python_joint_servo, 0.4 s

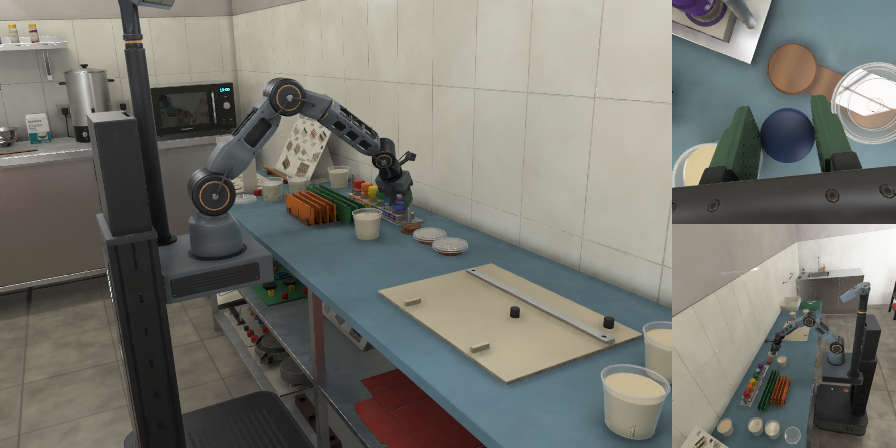R joints 6 37 92 36 30 117, 644 -4 918, 46 25 -86, 49 -87 1, 43. Torso joints 466. Base. Camera -293 -1484 1390, 41 86 -30, 89 -44 -4
arm.servo_j([0.100, 0.638, 1.606, 0.626, 0.518, 2.039])
arm.gripper.move(0.043)
torso.move(0.466)
base.move(0.000, 0.000, 0.000)

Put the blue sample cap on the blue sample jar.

arm.servo_j([-0.057, 0.761, 1.391, 0.549, 0.588, 2.142])
arm.gripper.move(0.033)
